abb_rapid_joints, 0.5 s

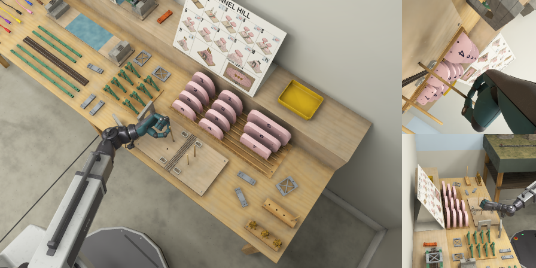R joints -29 70 74 -101 -61 22, 687 116 133, 40 -92 0, 92 40 -1, 0, tips 18 38 104, 20 52 102, 7 32 75, -8 29 71, -16 30 62. Torso joints 693. Base. Camera 381 -296 1386, 27 23 -93, 66 -76 0
MoveAbsJ [-29.2,70.4,74.4,-101.2,-60.6,22.2], vmax, fine, tool0;
g_MoveTo 0.0;
Set_thumb [17.9,38.5,104.2];
Set_index [20.4,51.8,101.6];
Set_middle [6.9,31.9,75.2];
Set_ring [-8.2,29.1,70.5];
Set_little [-16.1,29.7,61.8];
Set_torso [693.3];
Set_base [0.0,0.0,0.0];

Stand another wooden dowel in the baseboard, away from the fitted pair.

MoveAbsJ [-28.9,70.2,76.0,-101.2,-60.2,22.4], vmax, fine, tool0;
Set_thumb [18.5,44.0,100.5];
Set_index [20.5,48.5,99.2];
Set_middle [6.8,32.1,75.7];
Set_ring [-8.4,29.0,68.7];
Set_little [-15.2,30.0,63.5];
Set_base [0.0,-0.1,0.0];
